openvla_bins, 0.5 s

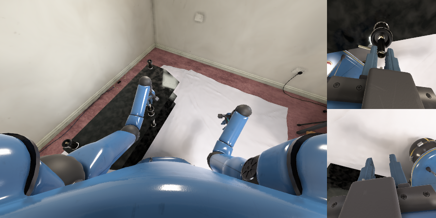R 450 128 807, 0 52 85, 0 85 -52, 32. L -112 -47 861, 0 52 85, 79 -53 32, 19. Base. Head 0 58. Camera 1318, 0 -52 -85

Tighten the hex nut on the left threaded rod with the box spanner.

128 128 128 128 128 128 87 87 137 122 128 127 127 25 128 128 128 128 128
